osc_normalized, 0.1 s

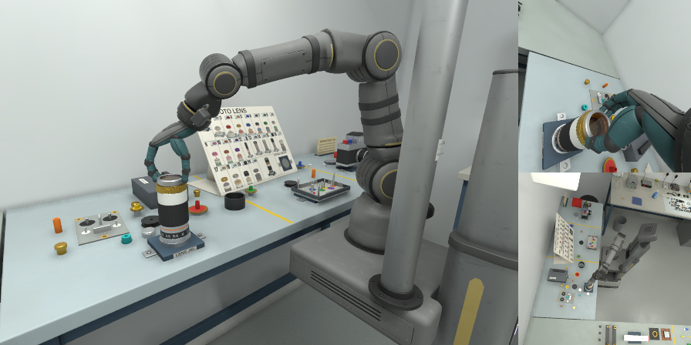R 294 415 155, 1 -2 -100, 77 64 0, 45, tips 13 9 104, 21 66 105, 5 67 105. Base. Camera -224 624 314, 73 -63 -27, -65 -76 2

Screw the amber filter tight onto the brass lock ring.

[0.000, 0.000, 0.000, 0.000, -0.001, -0.132, 0.25, 0.000, 0.000, 0.000, 0.000, 0.000, 0.000, 0.000, 0.000, 0.000, 0.000, 0.000, 0.000]
